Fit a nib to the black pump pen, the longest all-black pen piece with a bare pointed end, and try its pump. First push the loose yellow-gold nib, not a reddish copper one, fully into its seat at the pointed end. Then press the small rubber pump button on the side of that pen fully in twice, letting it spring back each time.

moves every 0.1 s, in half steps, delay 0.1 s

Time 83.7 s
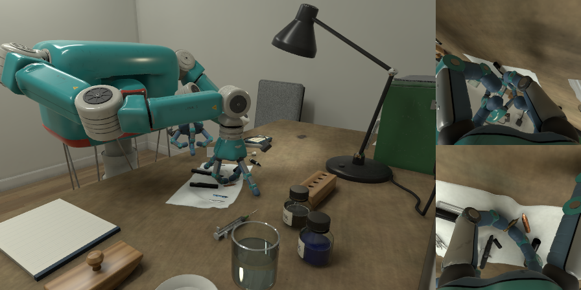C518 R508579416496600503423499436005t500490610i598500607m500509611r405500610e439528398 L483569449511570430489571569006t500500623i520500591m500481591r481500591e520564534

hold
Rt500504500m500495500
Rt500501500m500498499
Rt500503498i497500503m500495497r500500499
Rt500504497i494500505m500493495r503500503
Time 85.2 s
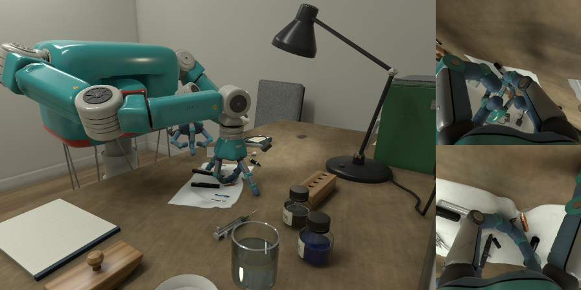C518 R508579415496600503423499436000t500496609i596500609m500505611r412500616e439528398 L483569449511570430489571569006t500500623i520500591m500481591r481500591e520564534

hold
Rr503500502
R497500500r501500501
R497492500
R499486502r501500501
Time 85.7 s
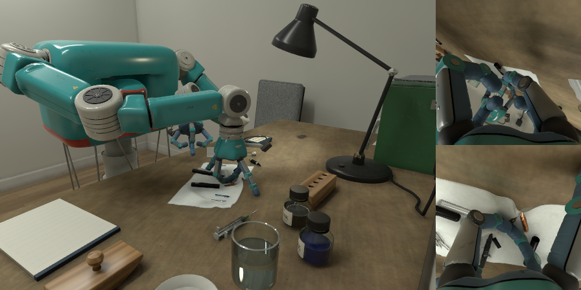C518 R508579415496600503423499436000t500496609i596500609m500505611r413500616e439528398 L483569449511570430489571569006t500500623i520500591m500481591r481500591e520564534

R499480502i495500504
R499482502i495500504
Ri495500504
Ri494500504
Ri494500504
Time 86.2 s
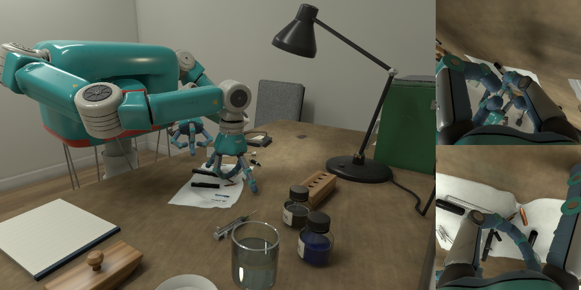C518 R508576415495600503423498436000t500496610i590500614m500505611r414500617e439527398 L483569449511570430489571569006t500500623i520500591m500481591r481500591e520564534

Ri494500504
Ri494500503
R499496502498506499500t500502499i497500502m500495496r499500499
R499496502497516495500t500499500i504500498m500498498r496500497
R497498500493520492500t500495501i511500493m500504500
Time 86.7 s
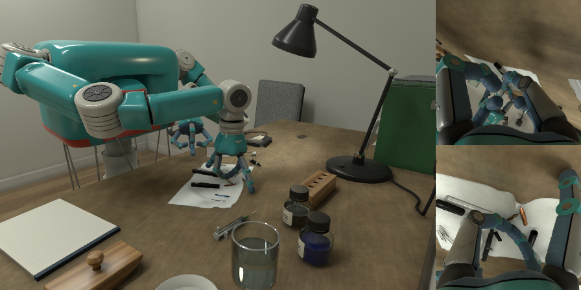C518 R508575415495600503422498437000t500496610i581500619m500505611r414500617e439527398 L483569449511570430489571569006t500500623i520500591m500481591r481500591e520564534

R497502500497512495500t500493501i514500490m500506500r490500492
R499504502r492500493
R502506501t500497501
R499506502m500501500
R499502502
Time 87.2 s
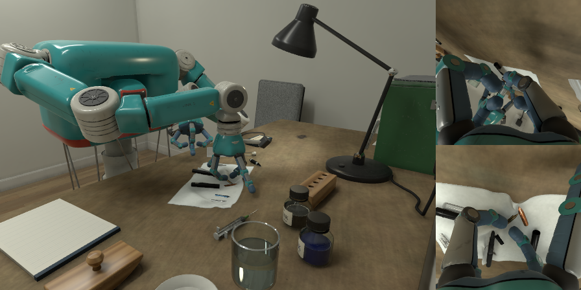C518 R508576415499600501417500445007t500489611i594500611m500510611r408500612e438529397 L483569449511570430489571569006t500500623i520500591m500481591r481500591e520564534

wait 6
R500496500
hold
hold
R497502500
R497506500
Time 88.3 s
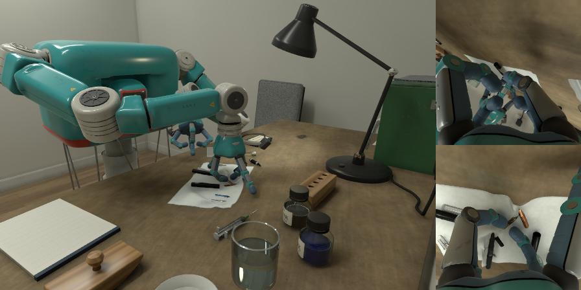C518 R508577415499600501417500445008t500489612i596500609m500511611r408500613e438529397 L483569449511570430489571569006t500500623i520500591m500481591r481500591e520564534

R497508500
R499506502
R499504502
Rr496500496
Rm500500501r495500496
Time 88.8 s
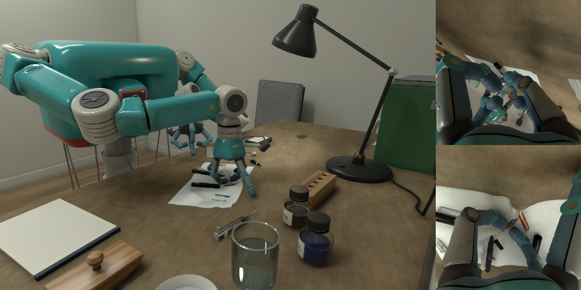C518 R508579415499600501417500445008t500489611i596500609m500511611r408500612e438530397 L483569449511570430489571569006t500500623i520500591m500481591r481500591e520564534

Rr494500495
Rt500500501
Rr497500497
Rr500500499
Rt500499501r501500501
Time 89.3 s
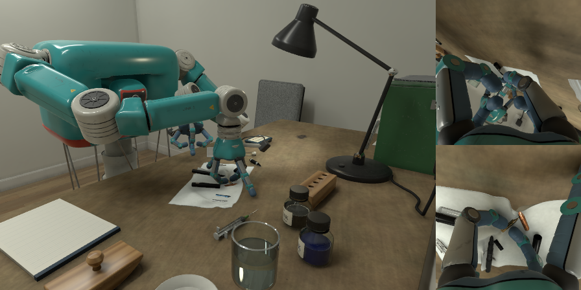C518 R508579415500600501417500445006t500490611i596500609m500510610r403500608e438530397 L483569449511570430489571569006t500500623i520500591m500481591r481500591e520564534

Rm500501502
hold
Rt500499502
Rt500504501m500496501
hold
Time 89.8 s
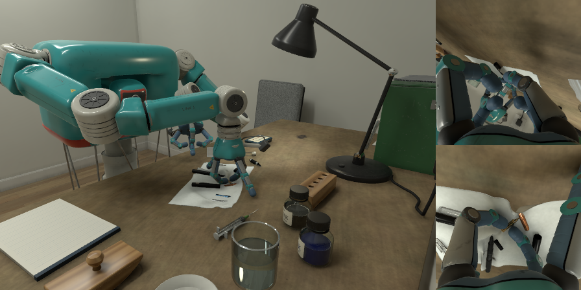C518 R508579415500600501417500445006t500490611i596500609m500510611r404500608e438530397 L483569449511570430489571569006t500500623i520500591m500481591r481500591e520564534

R497502500t500505500m500495500
Rt500505500m500495500
Rt500501499m500498499
Rt500503498i499500501m500495497r502500502
Rt500503497i496500504m500494496r505500504
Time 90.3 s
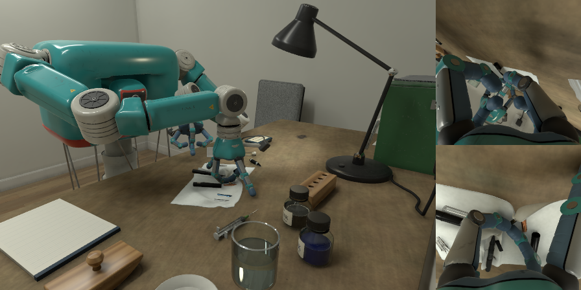C518 R508579415500600501417500445000t500495611i596500609m500506611r404500609e438530397 L483569449511570430489571569006t500500623i520500591m500481591r481500591e520564534

Ri494500505r506500505
Ri494500505r506500505
Rr505500504
Ri494500505
Rr505500504
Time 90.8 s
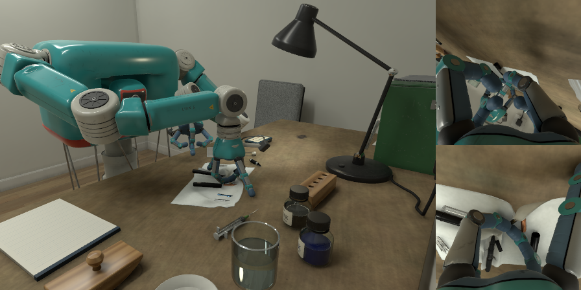C518 R508579415500600501417500445000t500495610i593500611m500505611r408500612e438530397 L483569449511570430489571569006t500500623i520500591m500481591r481500591e520564534

hold
Rr505500504
hold
hold
hold
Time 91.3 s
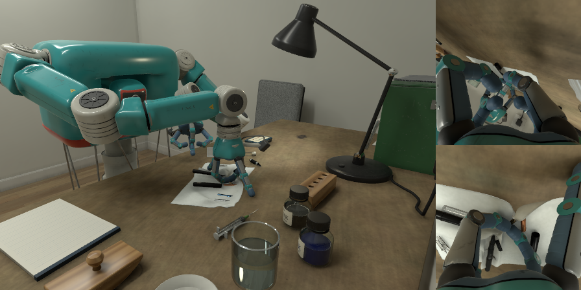C518 R508579415500600501417500445000t500495610i592500612m500505611r408500613e438530397 L483569449511570430489571569006t500500623i520500591m500481591r481500591e520564534

hold
hold
R499500502
R499496502
R499490502
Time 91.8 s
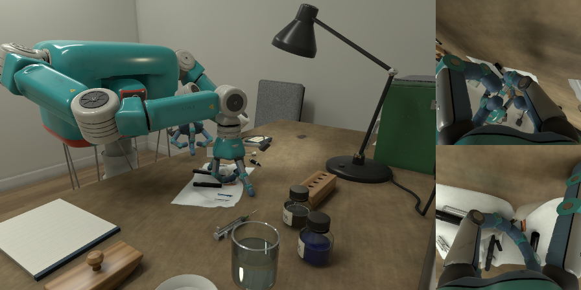C518 R508579415500600501417500445000t500495611i592500613m500505611r409500613e438530397 L483569449511570430489571569006t500500623i520500591m500481591r481500591e520564534

R497486500
R498488499
R500492500
hold
hold
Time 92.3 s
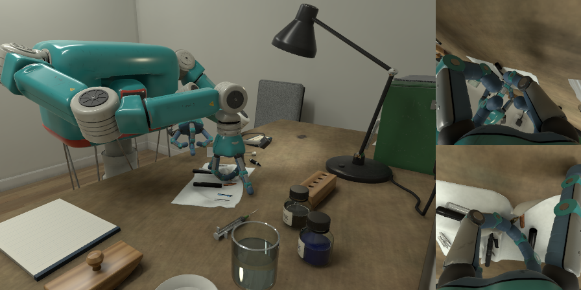C518 R508577415499600501417500445000t500495611i588500616m500505611r413500616e438529397 L483569449511570430489571569006t500500623i520500591m500481591r481500591e520564534

hold
hold
hold
hold
hold
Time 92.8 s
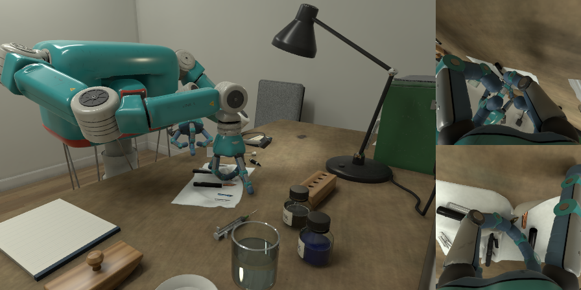C518 R508577415499600501417500445000t500495611i588500616m500505611r413500616e438529397 L483569449511570430489571569006t500500623i520500591m500481591r481500591e520564534

hold
hold
hold
R499494502
R499492502
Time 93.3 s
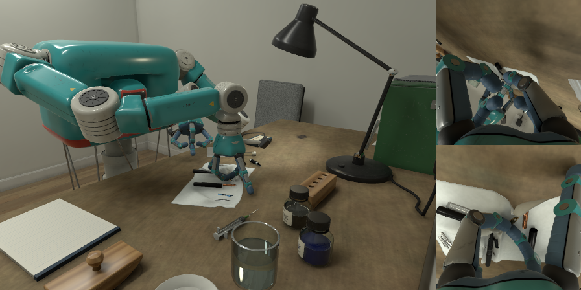C518 R508577415499600501417500445000t500495611i588500616m500505611r413500616e438529397 L483569449511570430489571569006t500500623i520500591m500481591r481500591e520564534

R499490502
R499490502
hold
hold
hold
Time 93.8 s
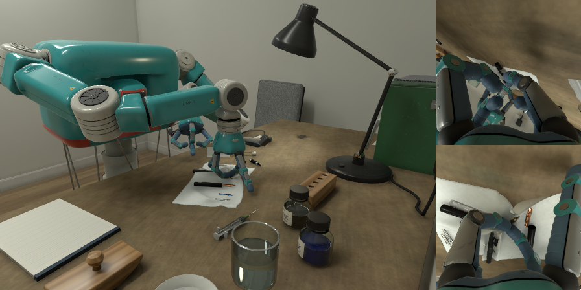C518 R508575415499600501417500445000t500495611i588500616m500505611r413500616e438528397 L483569449511570430489571569006t500500623i520500591m500481591r481500591e520564534

hold
hold
hold
hold
hold
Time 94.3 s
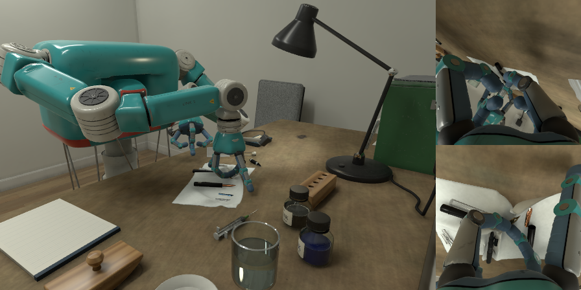C518 R508575415499600501417500445000t500495611i588500616m500505611r413500616e438528397 L483569449511570430489571569006t500500623i520500591m500481591r481500591e520564534

hold
L513496503503502502500
L532494505507506508500
L549490508508510512500
L559490509510512513500
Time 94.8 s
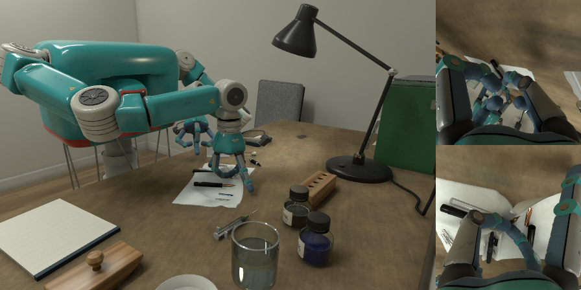C518 R508575415499600501417500445000t500495611i588500616m500505611r413500616e438528397 L487569450506573432488568572006t500500623i520500591m500481591r481500591e523561537

L567492499510514516500
L570496486512514520500e529458525
L564506467512514520500e519472495
L551514451510514516500e512484469
R498496499 L528518448507510511500
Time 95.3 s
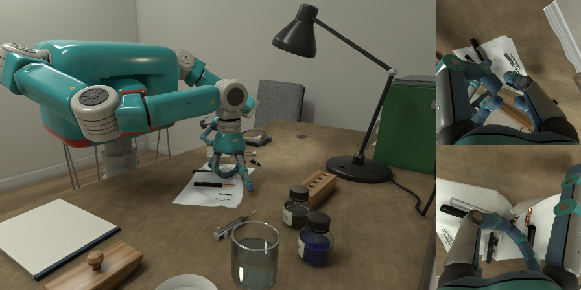C518 R508575416499600501417500445000t500495611i588500616m500505611r413500616e438529397 L505569445486579441488558580006t500500623i520500591m500481591r481500591e532550544

L505516455
L493514467
L493510477
L494510488
L497510495500500500500
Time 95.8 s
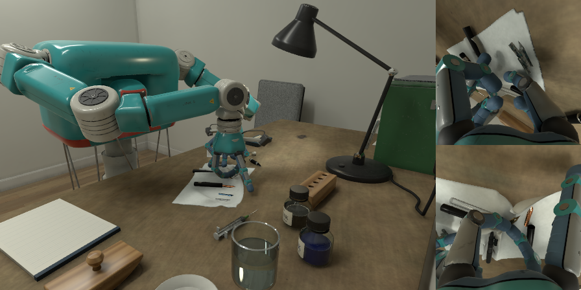C518 R508575415499600501417500445000t500495611i588500616m500505611r413500616e438528396 L506573436481580443488556582006t500500623i520500591m500481591r481500591e531550534

hold
hold
hold
hold
L502500501507504498500
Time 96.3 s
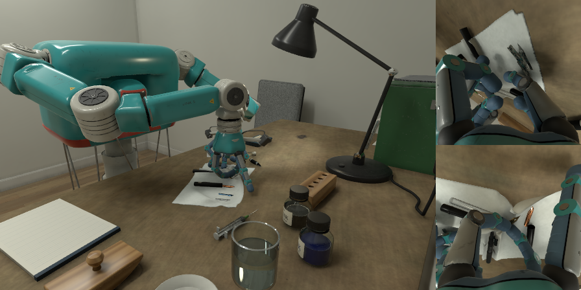C518 R508575415499600501417500445000t500495611i588500616m500505611r413500616e438528396 L506575435481580443488556582006t500500623i520500591m500481591r481500591e531551534

L502502501514506496500
L500502500511506496500
L500504500
hold
Lt500503501
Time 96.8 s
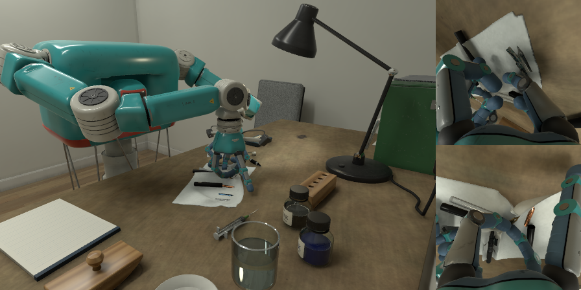C518 R508575415499600501417500445000t500495611i588500616m500505611r413500616e438528396 L506576435481584449493550586003t500498622i520500591m500481591r481500591e532549531

L499500502t500504502
L499500502
Lt500504503
Lt500505503
R500498500
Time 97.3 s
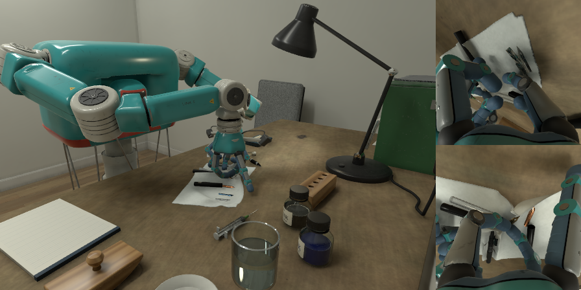C518 R508575415499600501417500445000t500495611i588500616m500505611r413500616e438529396 L506576435481584449493550586003t500498622i520500591m500481591r481500591e532549531

R500498497 Lt500506503
R501496496
R502496494 Lt500507503
R502496494 Lt500507504
R502496494 Lt500507504
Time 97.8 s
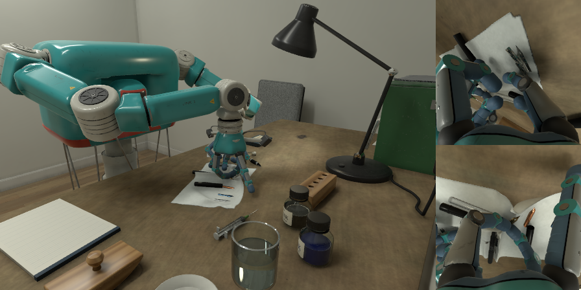C518 R508575414499600501417500445000t500495611i588500616m500505611r413500616e438528396 L506576435481584449493550586004t500498622i520500591m500481591r481500591e532549531

R502496494 Lt500508504
R502496494
R501498496 Lt500508504
hold
Lt500508504
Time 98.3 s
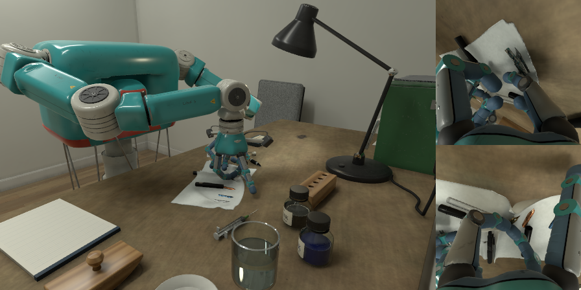C518 R509575413499600501417500445000t500495611i588500616m500505611r413500616e438528397 L507576435481584449493551586005t500499622i520500591m500481591r481500591e532549531

Lt500509504
hold
Lt500509505
L501502506
L502502507t500509505
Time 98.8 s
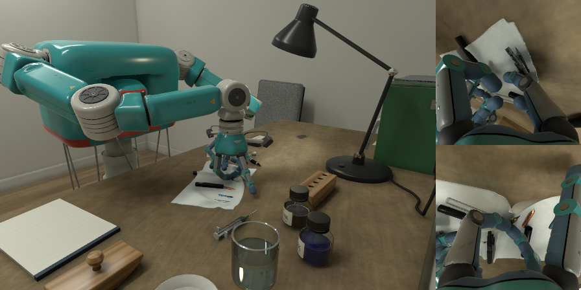C518 R509575413499600501417500445000t500495611i588500616m500505611r413500616e438528397 L507576435481584449493551586005t500499623i520500591m500481591r481500591e532549531

L503504510
L504504511
L505504509
L505504509t500510505
L505504509
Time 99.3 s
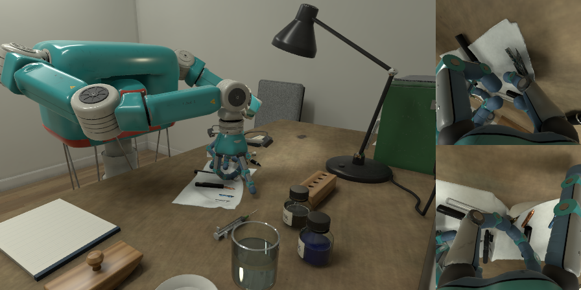C518 R509575413499600501417500445000t500495611i588500616m500505611r413500616e438528397 L507575436481584449493551586005t500499623i520500591m500481591r481500591e532548532

L504504511
R498496499 L506504512t500511505
L506502512
hold
Lt500511504
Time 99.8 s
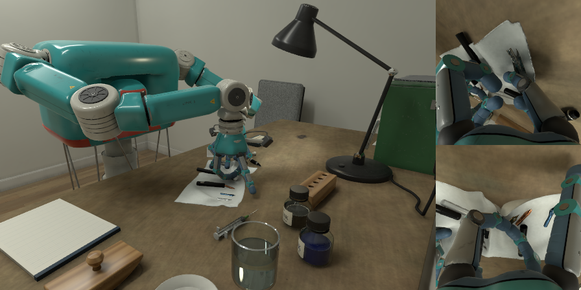C518 R509575412499600501417500445000t500495611i588500616m500504610r413500616e438528396 L509575438481584449493551586005t500499623i520500591m500481591r481500591e533548534

Lt500511504
hold
hold
hold
hold
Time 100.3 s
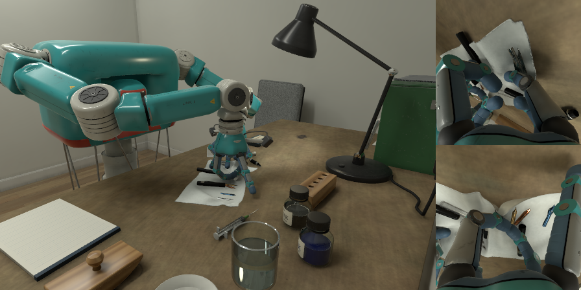C518 R509575412499600501417500445000t500495611i588500616m500504610r413500616e438528396 L509575438481584449493551586006t500501623i520500591m500481591r481500591e533548534

hold
hold
hold
Rt500502499m500498498 Lt500509505
Ri501500499r498500499
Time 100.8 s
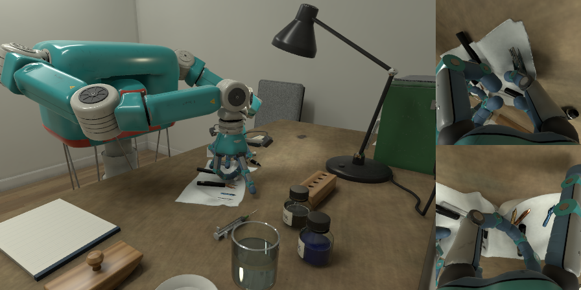C518 R509575412499600501417500445000t500495611i588500616m500504610r413500616e438528396 L509575438481584449493551586007t500501623i520500591m500481591r481500591e533548534

Rt500501499i502500498r498500498
Rr497500498
Ri500500499
Ri498500501 Lt500509504
R499494502m500498499e500492497
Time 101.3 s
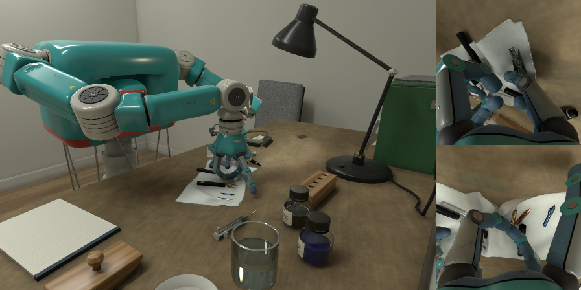C518 R509575413499600501417500445000t500495611i588500615m500505610r411500615e438528396 L509575438481584449493551586006t500500624i520500591m500481591r481500591e533548534

R496482502t500499499i501500499m500501499r497500497
R488472506503496502500t500496500i506500496m500504500r497500497
R470478512509490507500t500494501i508500494m500506501r497500497
R457484519516486512500t500495501r496500497
R453488521517484514500i505500496
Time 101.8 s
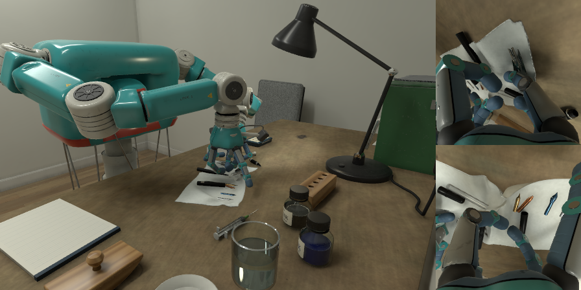C518 R504571414495600506419500441005t500490611i592500612m500509611r411500614e437526394 L509575438481584449493551586006t500500623i520500591m500481591r481500591e533548534

R457490519514484511500
R468498515511490509500t500501500r497500497 Lt500509504
R479504511508494506500r497500497
R492510507r497500497
R499514504r498500498
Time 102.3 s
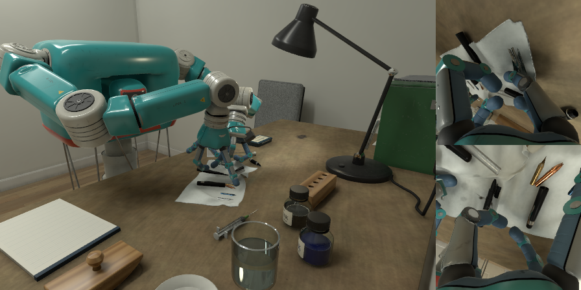C518 R495571419486598515426500433008t500489611i596500608m500511611r408500612e434530391 L509575438481584449493551586006t500500623i520500591m500481591r481500591e533548534

hold
hold
R500498500r498500498
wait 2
Rr496500497
R499504502
